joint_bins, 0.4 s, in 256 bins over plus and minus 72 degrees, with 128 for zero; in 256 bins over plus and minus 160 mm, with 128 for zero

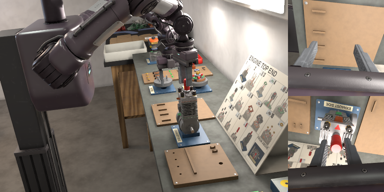R joints 126 7 -116 91 -69 35 157, 477 4 216, 0 0 -100, -27 96 0, 31. L joints 125 49 -131 112 -70 15 58, 454 254 129, 0 0 -100, 100 1 0, 69. Torso joints 752. Base. Camera 278 -1108 630, 3 93 -38, 99 -8 -11

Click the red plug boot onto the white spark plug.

132 128 130 127 124 133 125 72 128 128 128 128 128 128 128 161 128 128 128 128
